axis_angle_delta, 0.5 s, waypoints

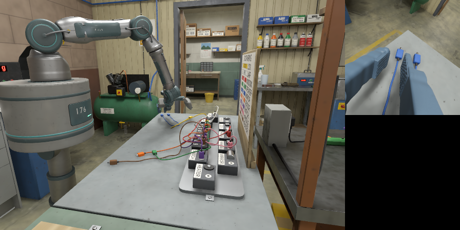R 369 565 914, -40 72 -58, 88 48 0, 24. Base. Camera 735 -749 1237, -22 94 -25, 97 22 -2

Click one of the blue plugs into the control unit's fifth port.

position: -1.5 3.6 -2.7; rotation: -0.40 0.53 0.75 0.5
base: 0.0 0.0 0.0
